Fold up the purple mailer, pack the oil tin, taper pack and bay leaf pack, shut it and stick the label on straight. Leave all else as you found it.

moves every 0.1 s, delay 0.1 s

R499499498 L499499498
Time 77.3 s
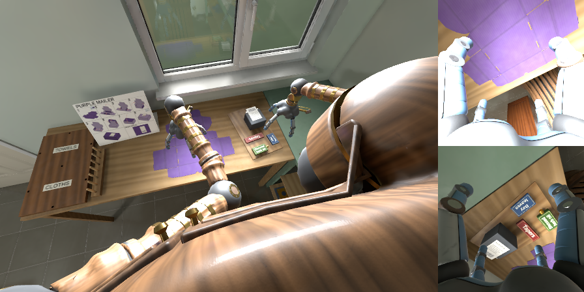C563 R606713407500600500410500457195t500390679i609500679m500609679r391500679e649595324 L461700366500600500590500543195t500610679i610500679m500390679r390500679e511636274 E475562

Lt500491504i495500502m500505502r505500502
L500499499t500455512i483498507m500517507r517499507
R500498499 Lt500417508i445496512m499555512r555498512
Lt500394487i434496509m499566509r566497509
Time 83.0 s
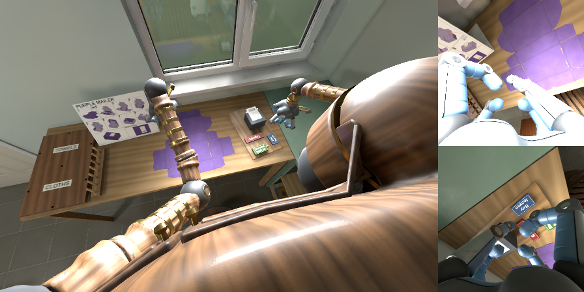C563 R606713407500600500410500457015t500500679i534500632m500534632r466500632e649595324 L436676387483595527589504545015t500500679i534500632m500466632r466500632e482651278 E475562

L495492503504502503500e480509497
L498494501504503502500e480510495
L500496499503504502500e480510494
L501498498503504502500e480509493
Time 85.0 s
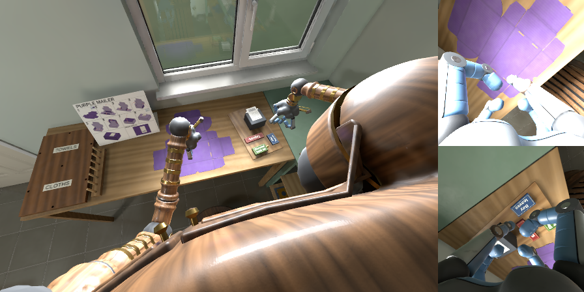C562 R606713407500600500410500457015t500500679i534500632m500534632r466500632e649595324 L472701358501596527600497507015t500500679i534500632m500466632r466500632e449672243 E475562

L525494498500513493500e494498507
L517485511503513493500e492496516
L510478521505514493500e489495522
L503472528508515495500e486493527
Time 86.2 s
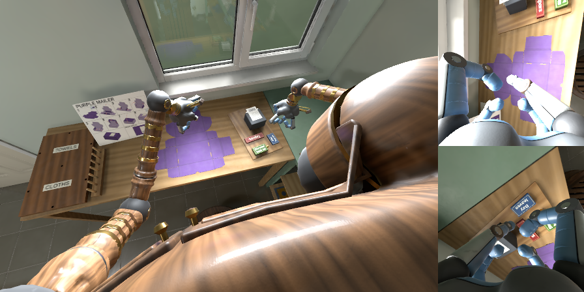C563 R606713407500600500410500457015t500500679i534500632m500534632r466500632e649595324 L474670385532585542582498442015t500500679i534500632m500466632r466500632e426661267 E475562

L471472516509513504500e464481515
L469474513509513504500e463480512
L468476510509513504500e462480509
L466478507508512505500e462479506
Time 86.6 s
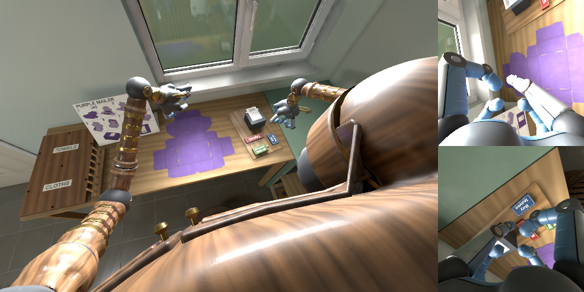C563 R606713407500600500410500457015t500500679i534500632m500534632r466500632e649595324 L462658394536580547568512428015t500500679i534500632m500466632r466500632e411654273 E475562

L465480504507512505500e462477504
L464482502506512506500e462476501
L463484499506511506500e463476499
L463486497505510506500e463476496
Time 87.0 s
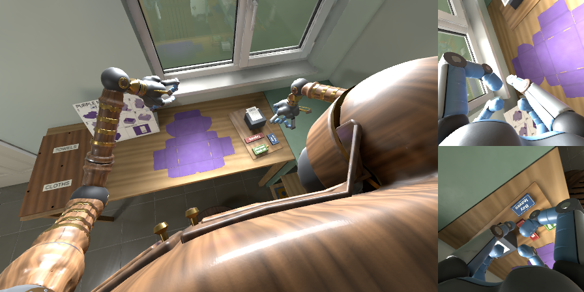C563 R606713407500600500410500457015t500500679i534500632m500534632r466500632e650595324 L445648397538578549549528418015t500500679i534500632m500466632r466500632e390642273 E475562

L464487495505509507500e463474494
L465488494505509507500e464473492
L467490493504509507500e467473492
L471492492504508508500e469473492
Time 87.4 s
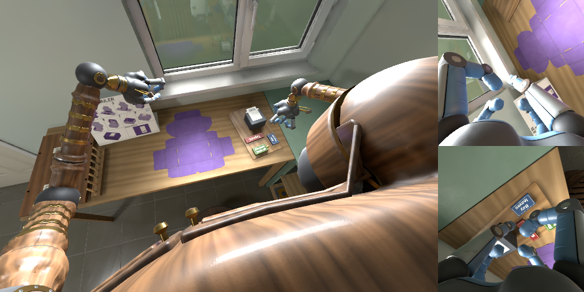C563 R607713407500600500410500457015t500500679i534500632m500534632r466500632e650595324 L429643395537578550534539414015t500500679i534500632m500466632r466500632e374631269 E475562

L475494491503507508500e472473492
L479495491503507508500e474473492
L482496491503507509500e476473492
L484499490502506509500e479473493
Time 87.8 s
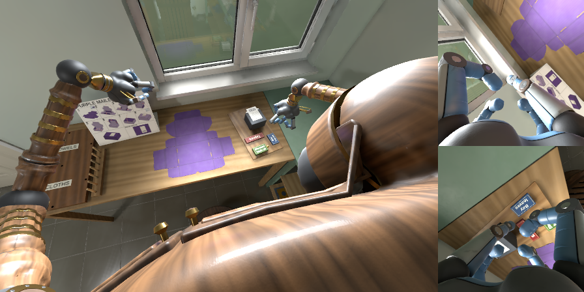C563 R607713407500600500410500457015t500500679i534500632m500534632r466500632e650595324 L419641392532580550518547414015t500500679i534500632m500466632r466500632e362619264 E475562

L485501490502505509500e481474493
L487502489502505508500e483475493
L488503488501505508500e484475493
L489504488501505508500e485475494
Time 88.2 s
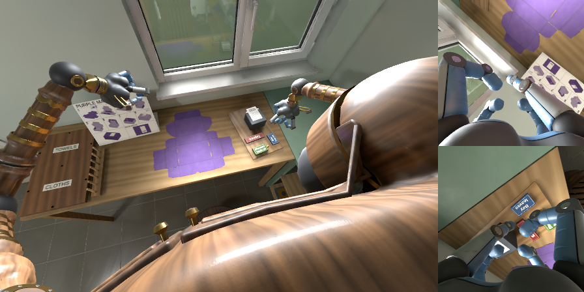C563 R607713407500600500410500457015t500500679i534500632m500534632r466500632e650595324 L412642388525583551504551414015t500500679i534500632m500466632r466500632e353608259 E475562

L490505488500505507500e487477495
L489506487500504507500e488477494
L490507487500504507500e489478493
L489508486499504507500e490478494
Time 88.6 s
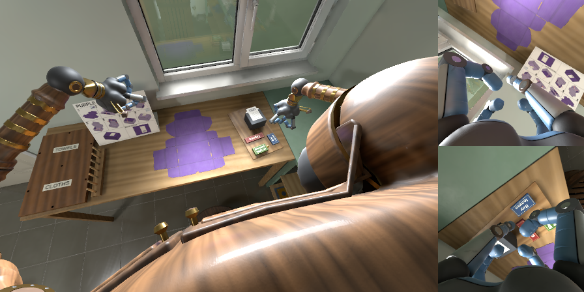C563 R607713407500600500410500457015t500500679i534500632m500534632r466500632e650595324 L408645384518585550492552415015t500500679i534500632m500466632r466500632e347598255 E475562

L489508485499504506500e491479494
L489507485499504505500e492481493
L489507485499504505500e493482494
L490508485499503505500e494483495
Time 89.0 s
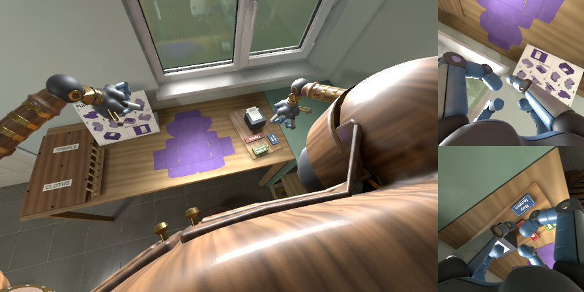C563 R607713407500600500410500457015t500500679i534500632m500534632r466500632e650595324 L403649378513587548482550415015t500500679i534500632m500466632r466500632e343590251 E475562

L490508486499503504500e495485495
L489507486499503504500e495484495
L490507486498502504500e496485497
L490506486498502504500e497486498
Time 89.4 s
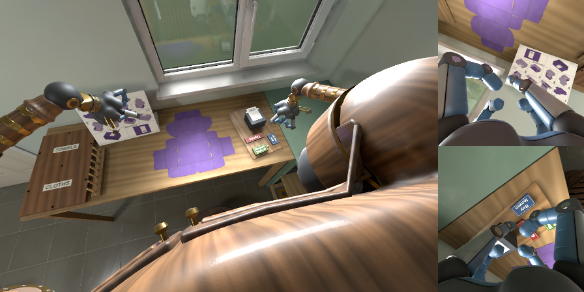C563 R607713407500600500410500457015t500500679i534500632m500534632r466500632e650595324 L398652372509588546475547415015t500500679i534500632m500466632r466500632e341583248 E475562

L491506487499502503500e497488496
L491505488499502502500e497490495
L492505488499502502500e498488498
L493505489499501502500e498489498
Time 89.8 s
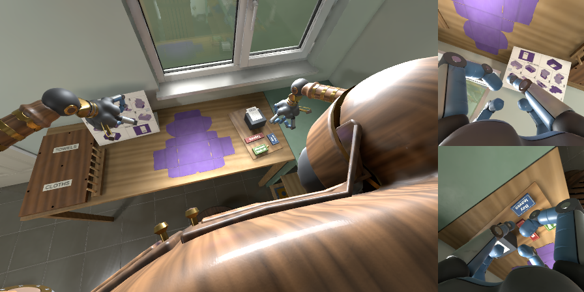C563 R607713407500600500410500457015t500500679i534500632m500534632r466500632e650595324 L394655367506589544470544415015t500500679i534500632m500466632r466500632e339577245 E475562

L494504490499501502500e499493499
L494503491499501502500e499494499
L495503492e499494499
L496502493499500501500
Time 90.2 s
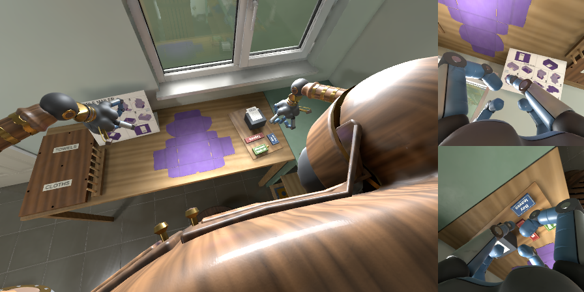C562 R607713407500600500410500457015t500500679i534500632m500534632r466500632e650595324 L392657363504590543468542415015t500500679i534500632m500466632r466500632e338574243 E475562

L497501494
L498500496
L498500497500501500500
L499500498
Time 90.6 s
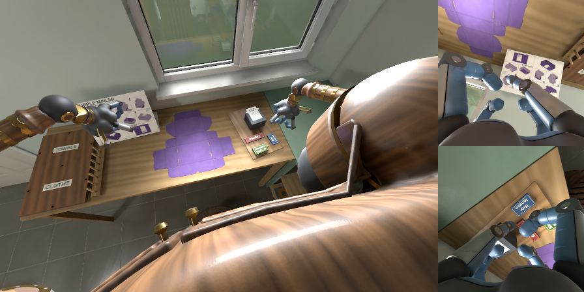C562 R607713407500600500410500457015t500500679i534500632m500534632r466500632e650595324 L391658362504590542467541415015t500500679i534500632m500466632r466500632e338574242 E475562

hold
hold
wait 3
L499499497
hold
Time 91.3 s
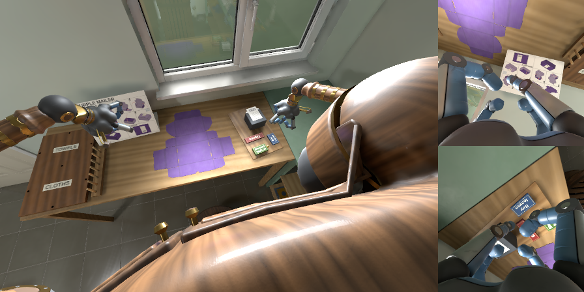C563 R607713407500600500410500457015t500500679i534500632m500534632r466500632e650595324 L390658362504591542467541415015t500500679i534500632m500466632r466500632e338574242 E475562

L499499497
hold
hold
R491495498500502501500
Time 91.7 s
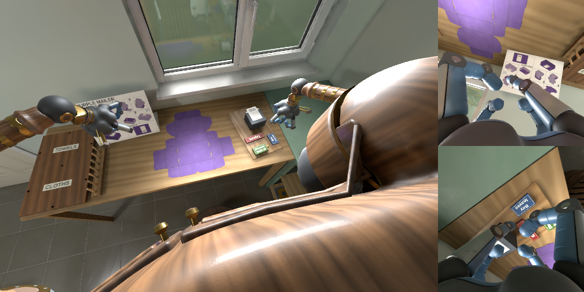C562 R607713407500600500410500457015t500500679i534500632m500534632r466500632e650595324 L390658361504591542467541415015t500500679i534500632m500466632r466500632e338573241 E475562

R480490498501504502500
R465484498501506503500
R453478498501508505500
R446475498501509505500e493500511
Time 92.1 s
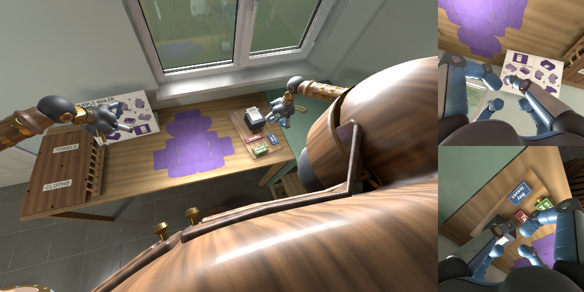C562 R592707407495600501406496466015t500500679i534500632m500534632r466500632e649596325 L390658361504591542467541415015t500500679i534500632m500466632r466500632e338573241 E475562

R443473498501510506500e491501514
R441473497501510506500e490504514
R442474497501510506500e489506514
R442474497501510507500e487507515
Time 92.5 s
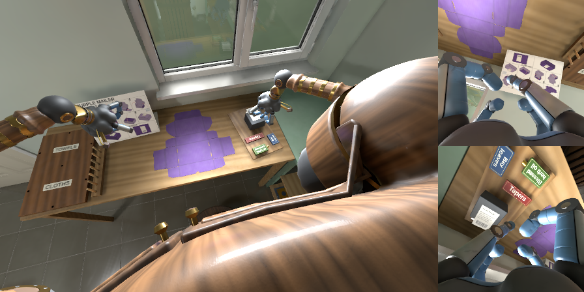C562 R566695406487599505403488481015t500500679i534500632m500534632r466500632e646597331 L390658361504591542467541415015t500500679i534500632m500466632r466500632e338573242 E475562

R442473497501511507500e485509516
R442473498502511506500e483508519
R443474498502510506500
R442474497501510507500
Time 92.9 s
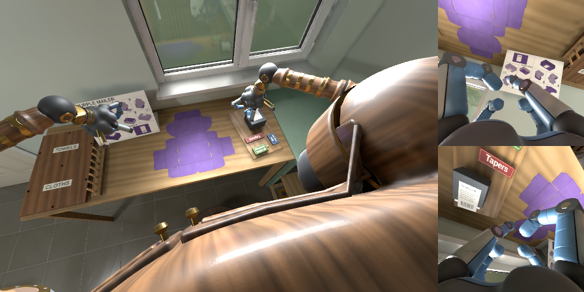C562 R540684406480597510402480497015t500500679i534500632m500534632r466500632e639600338 L390658361504591542467541415015t500500679i534500632m500466632r466500632e338573242 E475562

R442474497501510507500
R442473497502510506500e473508524
R442473497502510506500e471507525
R442474497502510507500e468508525
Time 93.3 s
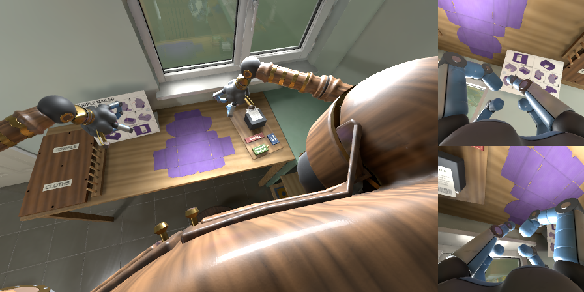C563 R514672405473595516405471512015t500500679i534500632m500534632r466500632e627604348 L391658361504591542467541415015t500500679i534500632m500466632r466500632e338573241 E475562

R443475497501510507500e465508525
R445475497501510506500e464507524
R450477497502509506500e464505522
R463482497502506505500
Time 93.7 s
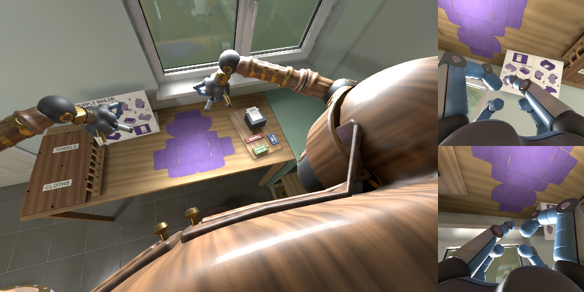C563 R490661405467592522411462526015t500500679i534500632m500534632r466500632e612606359 L391658361504591542467541415015t500500679i534500632m500466632r466500632e339573241 E475562

R477488498501504503500
R490494499
R498498498
R501499499
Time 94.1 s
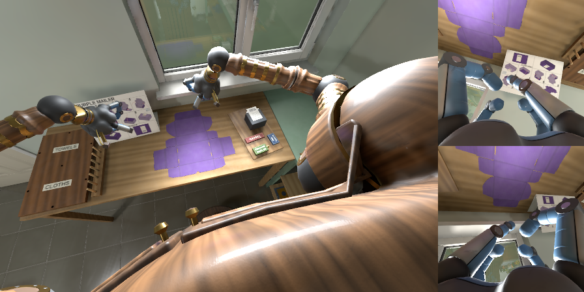C563 R483658405466591524413460529015t500500679i534500632m500534632r466500632e608606361 L391658361504591542467541415015t500500679i534500632m500466632r466500632e339573241 E475562

hold
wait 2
R501499498
L501499499
hold
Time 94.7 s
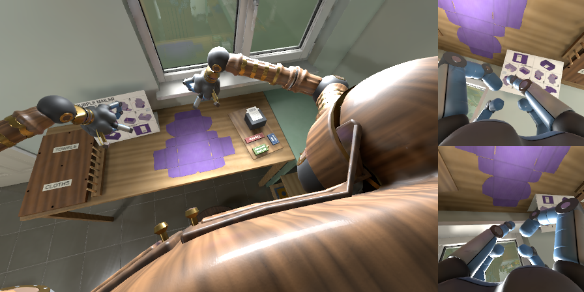C563 R483658405466591524413460529015t500500679i534500632m500534632r466500632e608606361 L391658361504591542467541415015t500500679i534500632m500466632r466500632e339573241 E475562

hold
R501499499
hold
B497501498
B488506491
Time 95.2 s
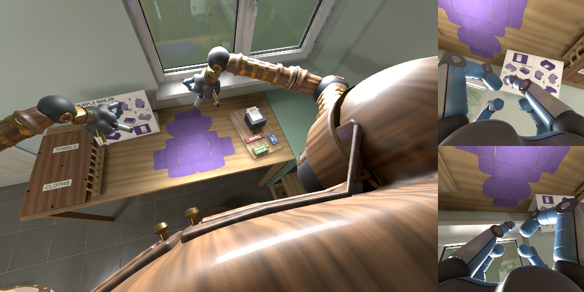C563 R483658404466591524413460529015t500500679i534500632m500534632r466500632e608606361 L391658361504591542467541415015t500500679i534500632m500466632r466500632e339573241 E475562

B475512481
B463517472
B454522466
B449525463
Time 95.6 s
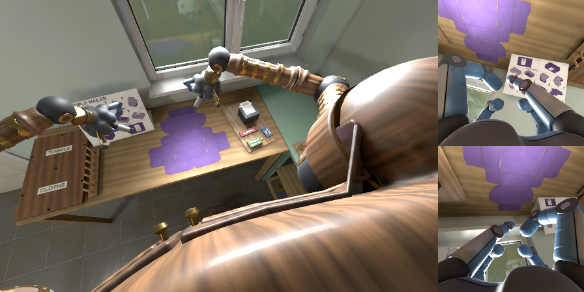C563 R484658403466591523413460529015t500500679i534500632m500534632r466500632e609606359 L391658359504591542467541415015t500500679i534500632m500466632r466500632e339573238 E475562

B448525461
B450524462
B456521467
B466517473
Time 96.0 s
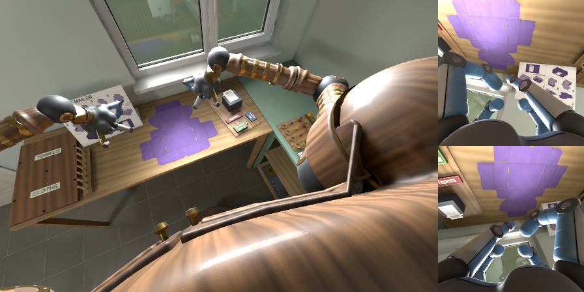C562 R483657405465591524413459529015t500500679i534500632m500534632r466500632e607606363 L390658362504590543467541415015t500500679i534500632m500466632r466500632e338574243 E475562

B477511482
B489505491
hold
hold
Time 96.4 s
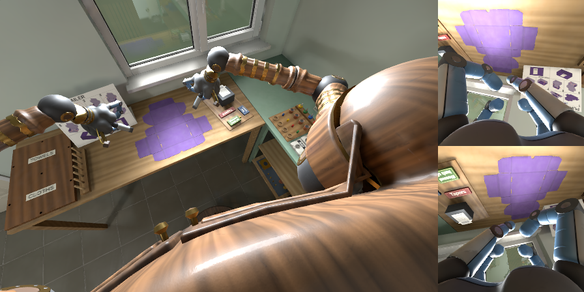C562 R483658406466591524413460529015t500500679i534500632m500534632r466500632e607606363 L390658362504590542467541415015t500500679i534500632m500466632r466500632e339574244 E475562

hold
hold
hold
hold
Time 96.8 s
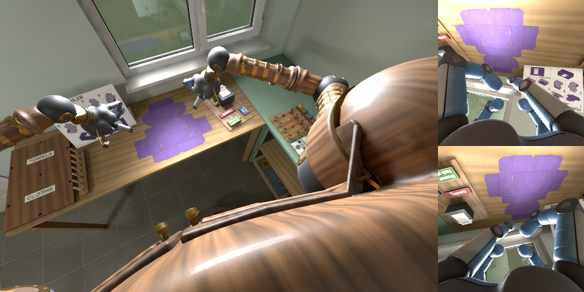C563 R483658404466591524413460529015t500500679i534500632m500534632r466500632e608606361 L391658361504591542467541415015t500500679i534500632m500466632r466500632e339573241 E475562

hold
hold
hold
hold
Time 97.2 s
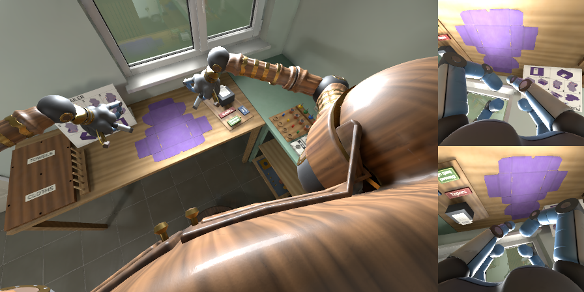C563 R483658405466591524413460529015t500500679i534500632m500534632r466500632e608606361 L391658361504591542467541415015t500500679i534500632m500466632r466500632e339573241 E475562

R501500498 L501500498
R501504498e498505501 L501503498e501506502
R501508498e498510501 L501508498e501511503
R501513499e498515502 L501513499e501515503
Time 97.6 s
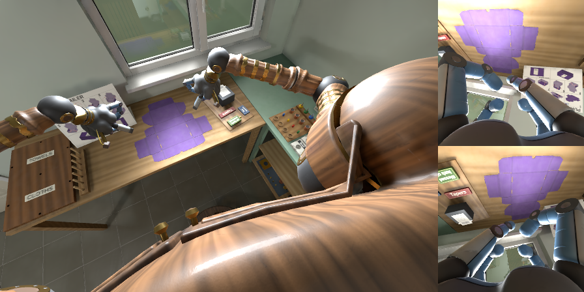C562 R483658405466591524413460529015t500500679i534500632m500534632r466500632e608606361 L391658361504591542467541415015t500500679i534500632m500466632r466500632e339573241 E475562

R500517499e497518502 L500517499e501518503
R500520499e497520501 L500520499e501521503
R501523499e498522500 L500523499e501524503
R501524499e498523500 L501524499e501525503
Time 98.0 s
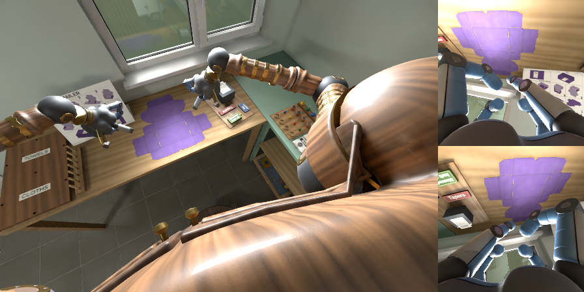C563 R483659404466591524413460529015t500500679i534500632m500534632r466500632e608606361 L391659361504591542467541415015t500500679i534500632m500466632r466500632e339573241 E475562

R501522499e497522501 L501522499e501523503
R501519499e497521501 L501520499e501521503
R500517498e498519502 L501518499e501520503
R500519498e498520502 L501519499e501522503
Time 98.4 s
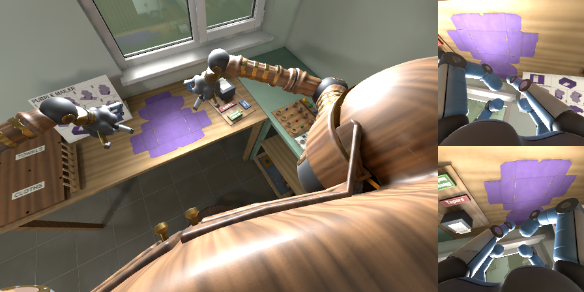C563 R483659405466591524413460529015t500500679i534500632m500534632r466500632e608607361 L391660361504591542467541415015t500500679i534500632m500466632r466500632e339574241 E475562

R501521499e498522501 L501521499e501523502
R501520499e498521501 L500519499e501521502
R501519499e498520501 L500519499e501520502
R500519499e497520501 L501519498e501520503
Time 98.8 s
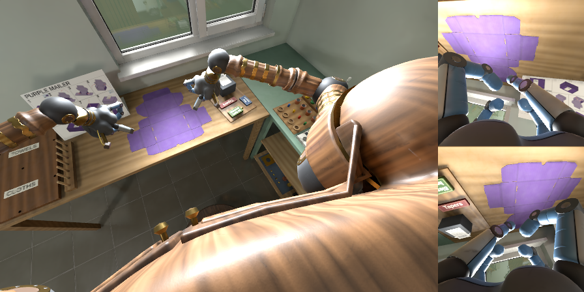C563 R483660404466591524413460529015t500500679i534500632m500534632r466500632e608607361 L391660361504591542467541415015t500500679i534500632m500466632r466500632e339575241 E475562

R500518499e497519502 L501518499e501520503
R501518499e498519502 L501517499e501520503
R501519499e498520501 L501519499e501521503
R500519499e498520501 L500519499e501521502
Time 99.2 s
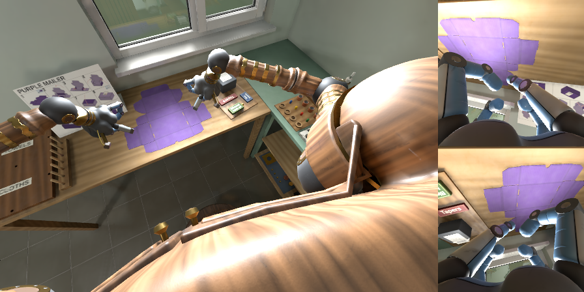C563 R483660405466591524413460529015t500500679i534500632m500534632r466500632e608607361 L391660361504591542467541415015t500500679i534500632m500466632r466500632e339575242 E475562

R500518499e498519502 L500518499e501520502
R501519499e498520502 L501519499e501521503
R501520499e498521501 L501520499e501522503
R501520499e498521501 L501520499e501521502
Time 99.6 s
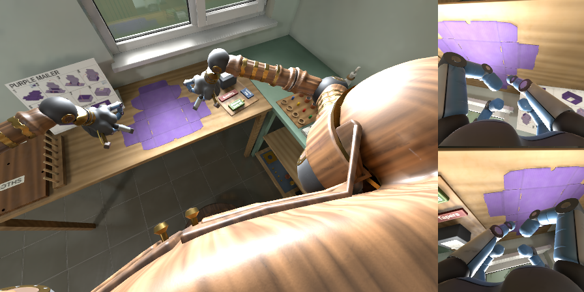C563 R483659405466591524413460529015t500500679i534500632m500534632r466500632e608607361 L391660361504591542467541415015t500500679i534500632m500466632r466500632e339575242 E475562

R500519499e498520501 L500519499e501521502
R500518499e498520501 L500518499e501520502
R500517499e498519501 L500517499e500519503
R501518499e498519501 L501518499e501520503
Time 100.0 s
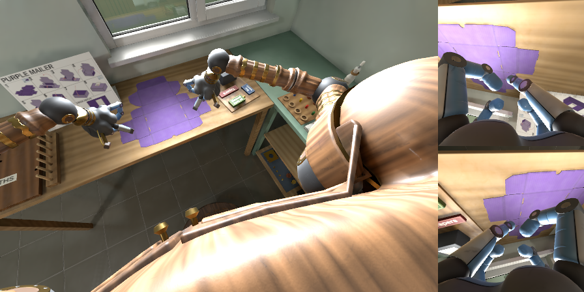C563 R483659405466591524413460529015t500500679i534500632m500534632r466500632e608607361 L391660361504591542467541415015t500500679i534500632m500466632r466500632e339575242 E475562

R501518499e498519501 L501518499e501520503
R501518499e498519501 L501518499e501520503
R500518499e498519502 L501518499e500519502
R500517499e498519502 L500517499e500519502
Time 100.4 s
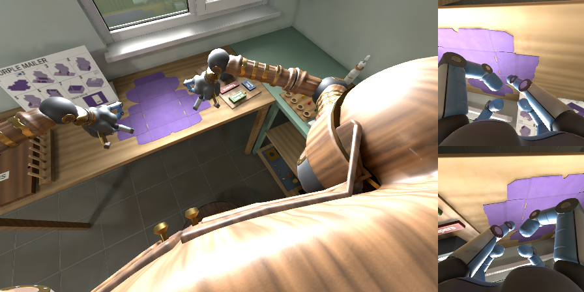C563 R483659405466591524413460529015t500500679i534500632m500534632r466500632e608607361 L391660361504590542467541415015t500500679i534500632m500466632r466500632e339574242 E475562

R500514499e498518503 L500514499e500518502
R501510499e498513502 L501510499e500514502
R501506499e498508501 L501506499
hold
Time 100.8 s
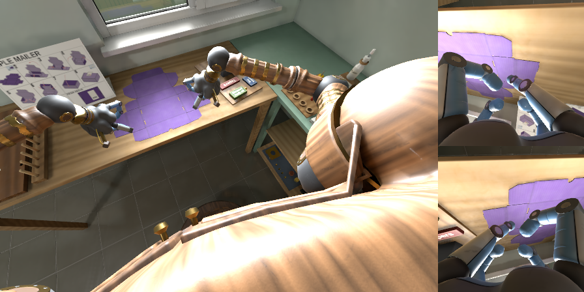C563 R483658405466591524413460529015t500500679i534500632m500534632r466500632e608606361 L391658361504590542467541415015t500500679i534500632m500466632r466500632e339573241 E475562

hold
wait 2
E509497
E532487
E561475
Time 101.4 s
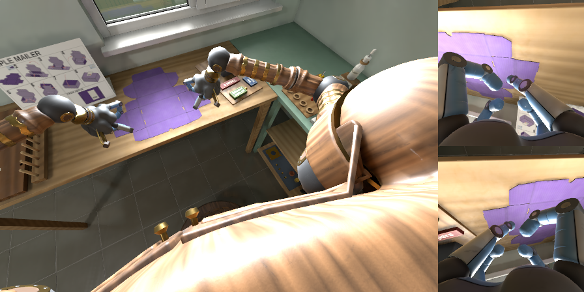C562 R487658405466591524414460531015t500500679i534500632m500534632r466500632e610607359 L393658364505591542465541416015t500500679i534500632m500466632r466500632e339574245 E476562

E583466
E586465
L500500499 E566473
hold
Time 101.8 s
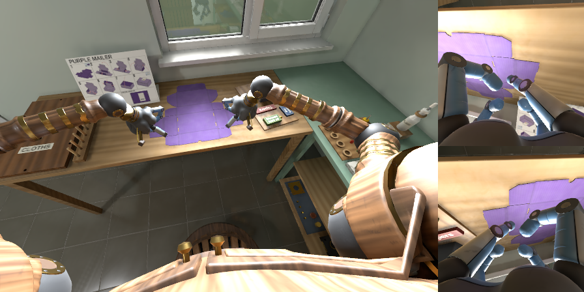C555 R536660402475591533426460554015t500500679i534500632m500534632r466500632e641608323 L435660389517591539442541429015t500500679i534500632m500466632r466500632e349575291 E492555

hold
hold
hold
hold
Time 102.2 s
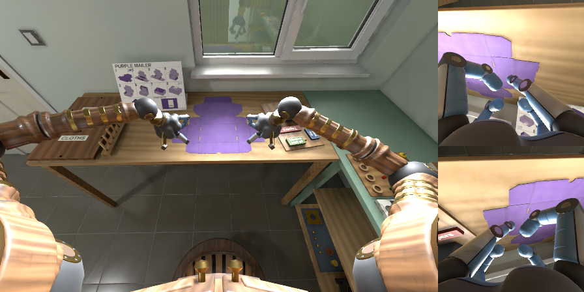C552 R558661396479591536434460563015t500500679i534500632m500534632r466500632e652609304 L455661396522591537434541437015t500500679i534500632m500466632r466500632e357576310 E500552

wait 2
R500503509 L500503508
R500508520 L500507519
R500512531 L500511530
R500514538e484499521 L500514537500499500500e519508521
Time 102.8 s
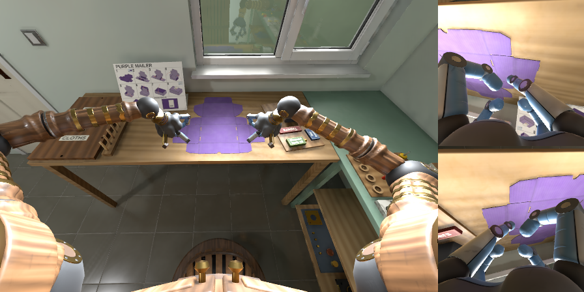C552 R558662401479591536434460563015t500500679i534500632m500534632r466500632e650610306 L455663401522591536434541437015t500500679i534500632m500466632r466500632e359578313 E500552

R500515541501499500500e482498523 L500515539e521508523
R500514541e480500523 L500514538e522510521
R500514540e478500522 L500513538e522511522
R500514540e476500523 L500513539501499501500e525511521
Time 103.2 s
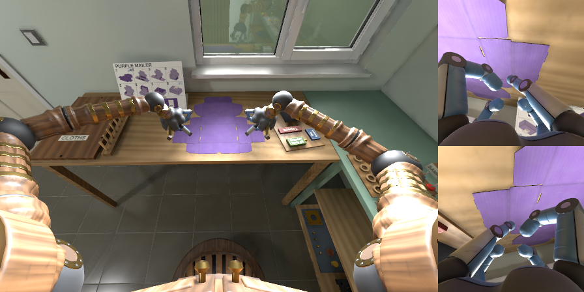C552 R558670421479591535433460563015t500500679i534500632m500534632r466500632e640608318 L455670420522591536434540437015t500500679i534500632m500466632r466500632e370582323 E500552

R500514540e475500523 L500514539e527512521
R500514539e474500522 L500514537e527513520
R500513532502500500500e476500518 L500513530501499500500e523512516
R500512522 L499512521e519511511
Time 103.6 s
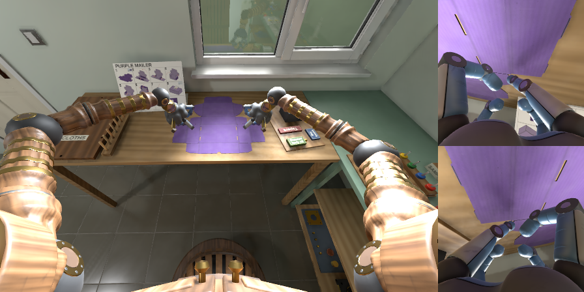C552 R557677438478591535433460562015t500500679i534500632m500534632r466500632e630608327 L455677437521591536434540436015t500500679i534500632m500466632r466500632e380586331 E500552

R500511510 L499511510e512510506
R500510501501500500500 L500510501e507508503
R500506499 L500506498
hold
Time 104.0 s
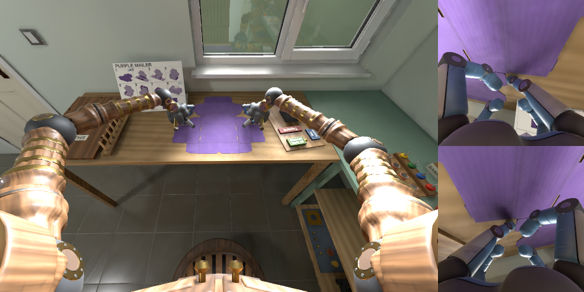C552 R558681443478591536433459562012t500503677i534500632m500534632r466500632e627609328 L455681441521591536435541436012t500497677i534500632m500466632r466500632e383589333 E500552

Rt500496502 Lt500504502
Rt500496503 Lt500505503
Rt500495503
Rt500493504 Lt500506504
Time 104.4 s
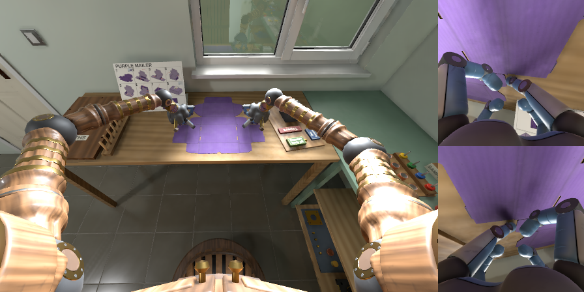C552 R558682443478591536433459562011t500504677i534500632m500534632r466500632e627609328 L455682441521591537435541436011t500497677i534500632m500466632r466500632e383589333 E500552

R500501498t500495503 Lt500507504
R500499495t500493503 L501499495t500508504
R500498490t500494503 L501498491t500506503
R500498484t500495502 L500498485t500508504
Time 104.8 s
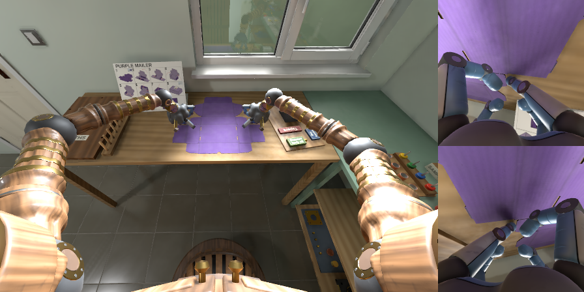C552 R558681442478591536433459562012t500503677i534500632m500534632r466500632e628610327 L455681440521591537435541436013t500498678i534500632m500466632r466500632e382589332 E500552

R500498479t500493504 L500499479
R500499474 L500499473t500507504
R500500469t500493503e513505486 L500500468500500500500e486499488
R500501467t500493503e514505484 L500501466t500506503e485499487
